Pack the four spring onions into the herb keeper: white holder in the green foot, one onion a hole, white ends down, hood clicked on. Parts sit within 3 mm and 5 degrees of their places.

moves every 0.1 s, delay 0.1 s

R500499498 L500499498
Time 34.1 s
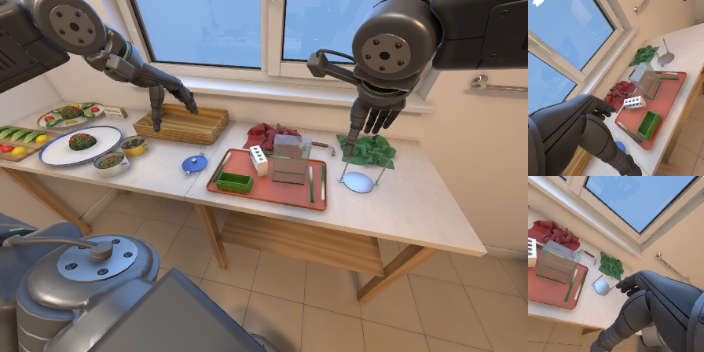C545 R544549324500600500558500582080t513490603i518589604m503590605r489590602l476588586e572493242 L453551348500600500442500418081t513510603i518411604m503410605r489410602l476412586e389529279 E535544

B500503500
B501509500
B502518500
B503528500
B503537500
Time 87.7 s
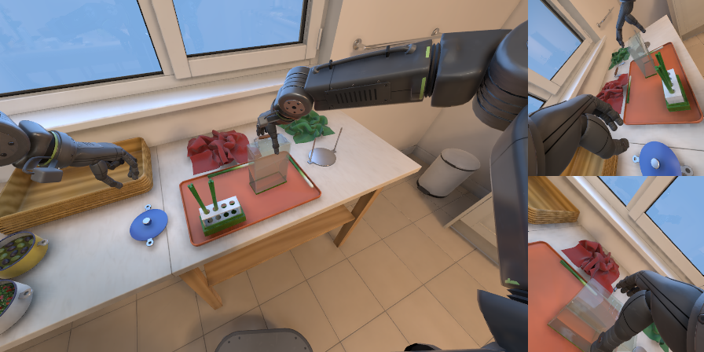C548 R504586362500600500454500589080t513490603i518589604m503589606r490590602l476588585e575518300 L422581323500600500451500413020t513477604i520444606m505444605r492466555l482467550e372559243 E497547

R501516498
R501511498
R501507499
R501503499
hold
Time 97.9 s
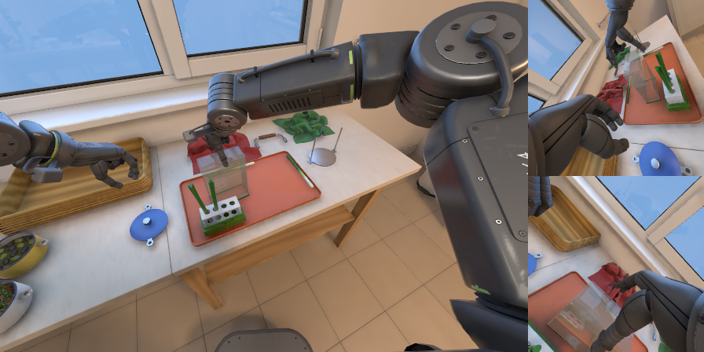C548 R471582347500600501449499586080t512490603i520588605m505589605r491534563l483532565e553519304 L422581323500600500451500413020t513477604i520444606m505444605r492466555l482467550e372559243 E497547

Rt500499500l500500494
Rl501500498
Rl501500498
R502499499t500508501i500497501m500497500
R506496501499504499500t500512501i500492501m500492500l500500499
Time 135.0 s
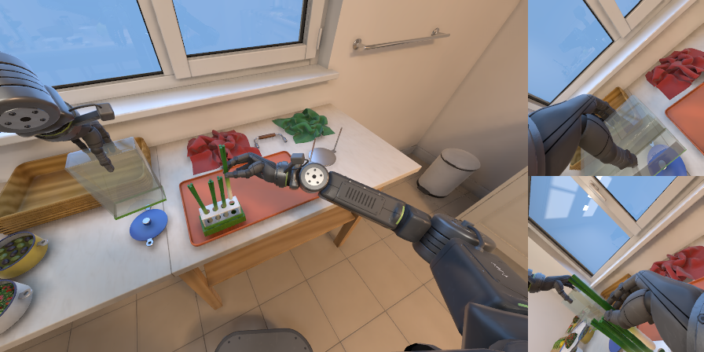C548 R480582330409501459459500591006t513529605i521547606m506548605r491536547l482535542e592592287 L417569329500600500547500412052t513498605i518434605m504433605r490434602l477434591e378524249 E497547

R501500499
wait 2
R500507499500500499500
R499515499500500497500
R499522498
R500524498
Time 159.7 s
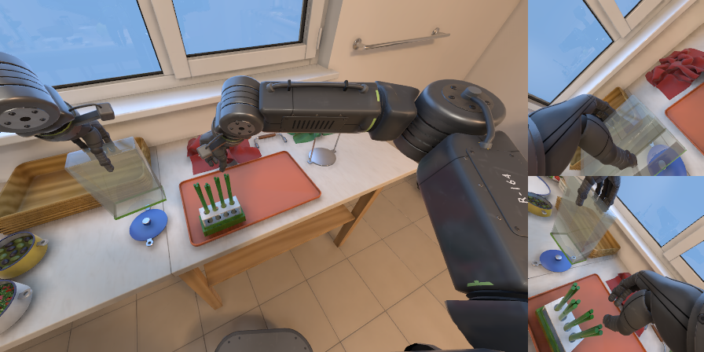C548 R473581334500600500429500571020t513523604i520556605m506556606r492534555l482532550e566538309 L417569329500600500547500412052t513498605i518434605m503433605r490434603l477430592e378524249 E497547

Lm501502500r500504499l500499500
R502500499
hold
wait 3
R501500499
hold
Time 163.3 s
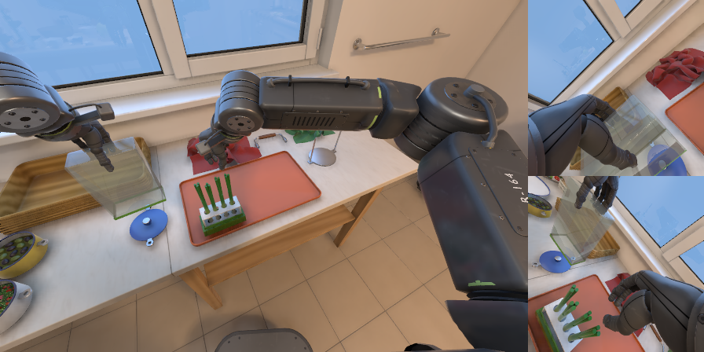C548 R473578333500600500429500571020t513523604i520556605m506556606r492534555l482532550e566537309 L417569329500600500547500412052t513498605i518434605m504433605r490434602l477429592e378524249 E497547

R493500488
R485501478e485494501
R479501471
R480502472
R487504480
R494506489
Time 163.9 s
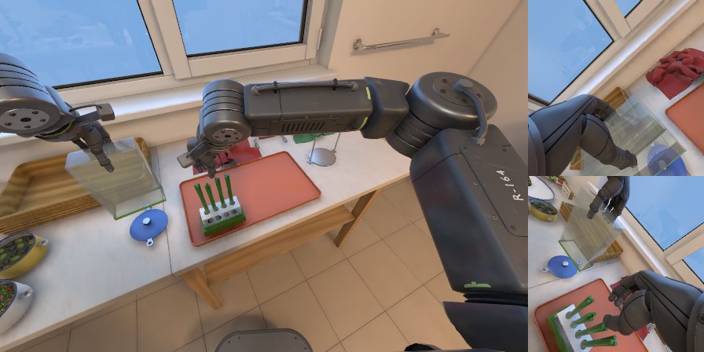C548 R467579326500600500429500571020t513523604i520556605m506556606r492534555l482532550e560536310 L417569329500600500547500412052t513498605i518434605m504433605r490434602l477429592e378524249 E497547

R499507495
R501506498
hold
R501501499
hold
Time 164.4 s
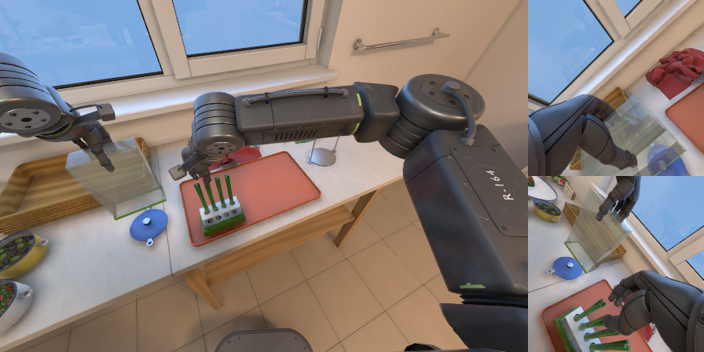C548 R466582324500600500429500571020t513523604i520556605m506556606r492534555l482532550e559537310 L417569329500600500547500412052t513498605i518434605m504433605r490434602l477429592e378524249 E497547

hold
hold
hold
R501500499
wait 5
R499500501 Lt501488501r500503500l500499500
R497500503t500500501
R496500505
R495500506t500499501
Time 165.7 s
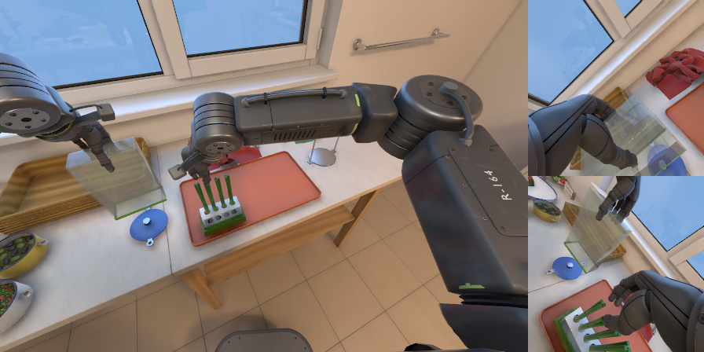C548 R465582324500600500429500571020t513523604i520556605m506556606r492534555l482532550e558537310 L417569329500600500547500412052t514498605i518434605m504433605r490434603l477428592e378524250 E497547

R495501506
R495501506
R495501506
R495501506 Lt499488500r500504499
hold
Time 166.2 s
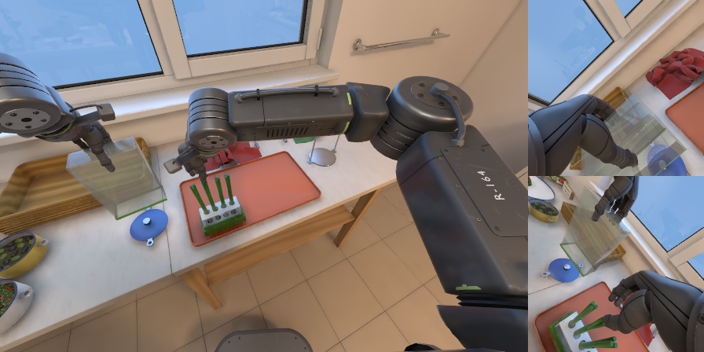C548 R463582327500600500429500571021t513523605i520556605m506556606r492534555l482532550e556537310 L417569329500600500547500412052t514498606i518433605m504433605r490434603l477428592e378524250 E497547

hold
R500501500t500500499
hold
hold
hold
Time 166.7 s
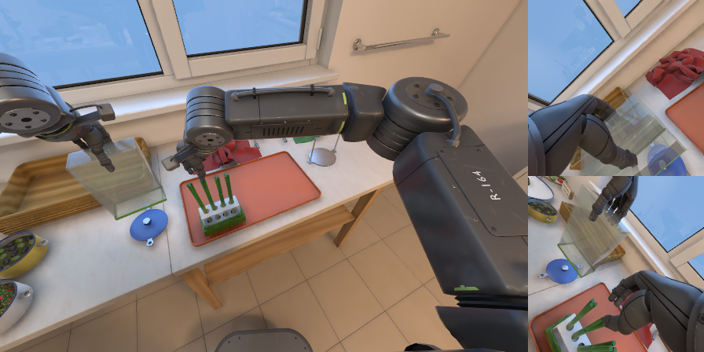C548 R462582328500600500429500571021t512522604i520556605m506556606r492534555l482532550e554538310 L417569329500600500547500412052t514498605i518434605m504433605r490434602l477428592e378524250 E497547

hold
R504500497
R506500495
R508500494
R508500494
Lt498488500
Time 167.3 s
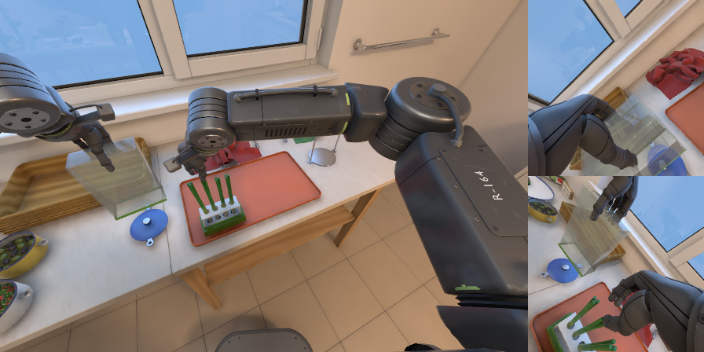C548 R463582327500600500429500571020t512523604i520556605m506556606r492534555l482532550e556537310 L417569329500600500547500412052t514498605i518434605m504433605r490434602l477428592e379524249 E497547

Rt500500501
hold
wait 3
R501499499
R501496499
R501492499
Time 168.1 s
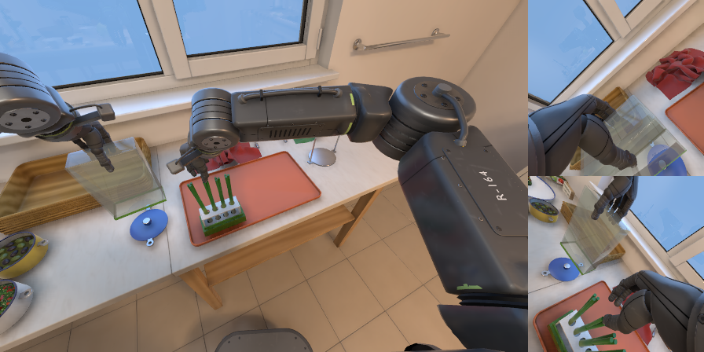C548 R464582327500600500429500571020t513523605i520556605m506556606r492534555l482532550e557537310 L417569329500600500547500412052t513498605i518434605m504433605r490434602l477428592e378524250 E497547

R501488499
hold
R501493498
hold
hold
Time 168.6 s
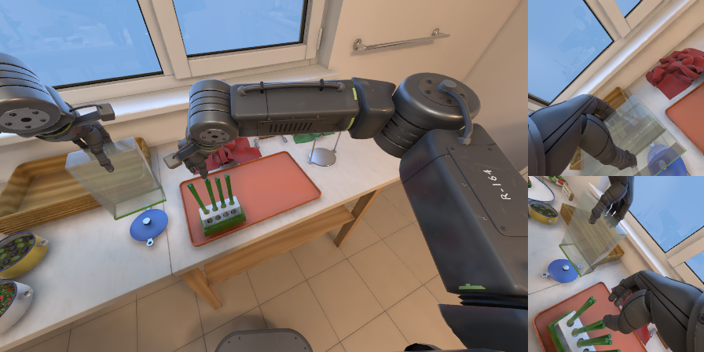C548 R464579327500600500429500571021t512523605i520556605m506556606r492534555l482532550e557536310 L417569329500600500547500412052t513498605i518434605m504433605r490434602l477428592e378524249 E497547

hold
hold
R502500496 Lt500488501
R502502494
R501504494
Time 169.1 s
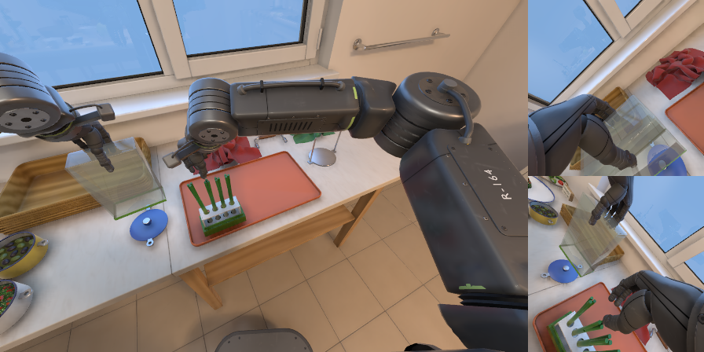C548 R464578326500600500429500571021t512523605i520556605m506556606r492534555l482532550e557536310 L417569329500600500547500412052t513498605i518434605m504433605r490434602l477428592e379524249 E497547

R501506496
R501507498
R501506499
hold
Re499497499
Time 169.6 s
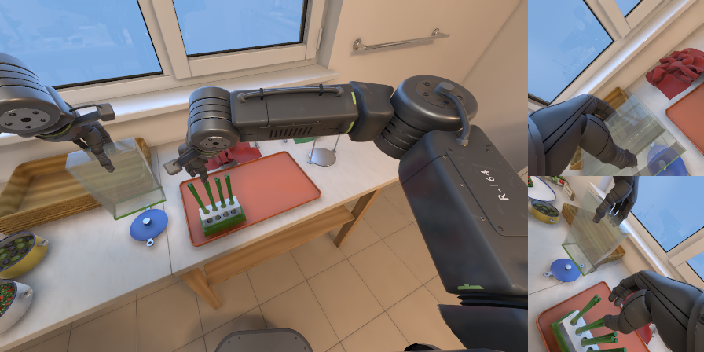C548 R464581325500600500429500571021t512523605i520556605m506556606r492534555l482532550e557537310 L417569329500600500547500412052t513498605i518434605m504433605r490434602l477428592e379524249 E497547

hold
hold
hold
hold
R502500499
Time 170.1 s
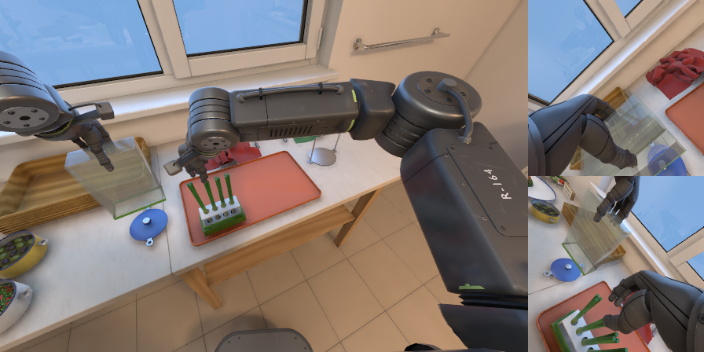C548 R464581325500600500429500571021t512523605i520556605m506556606r492534555l482532550e557536310 L417568329500600500547500412052t513498605i518434605m504433605r490434602l477428592e379524249 E497547

hold
hold
R501500499
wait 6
R501500499
hold
hold
hold
hold
Rt500500499
hold
hold
hold
